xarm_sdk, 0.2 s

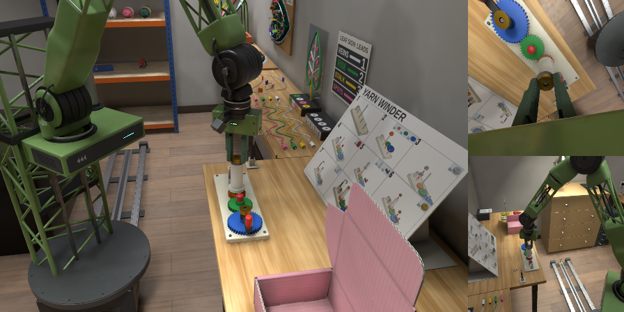R 719 1 118, 0 -1 -100, -97 -24 0, 25. Base. Camera 1128 -697 580, -45 75 -48, 86 51 0
arm.set_servo_cartesian([719.4, 0.7, 118.5, 180.0, -0.3, -76.3])
arm.set_gripper_position(205)
base.move(0.0, 0.0, 0.0)

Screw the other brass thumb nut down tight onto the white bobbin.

arm.set_servo_cartesian([718.5, 0.2, 118.5, 180.4, -0.1, -81.8])
arm.set_gripper_position(140)
